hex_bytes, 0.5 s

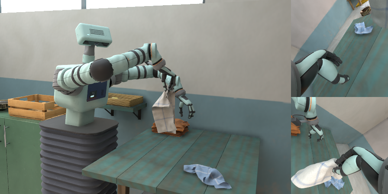R 116 172 1298, 0 100 0, 98 0 19, 1, tips 11 28 105, 18 42 105, 3 40 105. L 236 346 1488, 0 100 0, -74 0 68, 40, tips 13 -13 104, 18 -65 106, 4 -66 105. Base. Camera 1324, 0 16 99, 100 -3 0

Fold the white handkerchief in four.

9FA961AE0800800800FFF8008008008008008008008008007FA7FF80380080080080B800800800800800800800800800800800800
